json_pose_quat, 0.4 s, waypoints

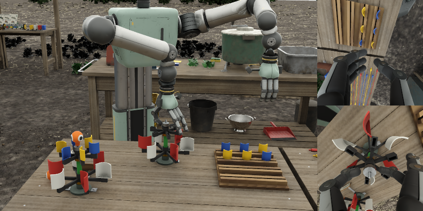R 414 -35 1006, -1 -1 -100, 86 51 -1, 38, tips 0 -30 129, 23 88 140, 0 26 130, -23 89 139. L 558 355 1134, 0 0 -100, -92 39 0, 17, tips 0 18 145, 23 -16 147, 0 -17 147, -23 -16 146. Base. Camera 1660 -600 1550, -87 37 -31, 39 92 1
{"right": {"position": [0.414, -0.035, 1.006], "rotation": [0.000, -0.496, -0.868, 0.006], "gripper": 0.038, "thumb": [0.000, -0.030, 0.129], "index": [0.023, 0.088, 0.140], "middle": [0.000, 0.026, 0.130], "ring": [-0.023, 0.089, 0.139]}, "left": {"position": [0.558, 0.355, 1.134], "rotation": [0.001, -0.552, 0.834, -0.001], "gripper": 0.017, "thumb": [0.000, 0.018, 0.145], "index": [0.023, -0.016, 0.147], "middle": [0.000, -0.017, 0.147], "ring": [-0.023, -0.016, 0.146]}, "base": [0.000, 0.000, 0.000]}

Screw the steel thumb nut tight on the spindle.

{"right": {"position": [0.416, -0.033, 1.006], "rotation": [0.004, -0.104, -0.995, 0.005], "gripper": 0.041, "index": [0.023, 0.101, 0.130], "middle": [0.000, 0.028, 0.130], "ring": [-0.023, 0.102, 0.129]}, "left": {"position": [0.558, 0.356, 1.133], "index": [0.023, -0.016, 0.146], "middle": [0.000, -0.017, 0.146]}}
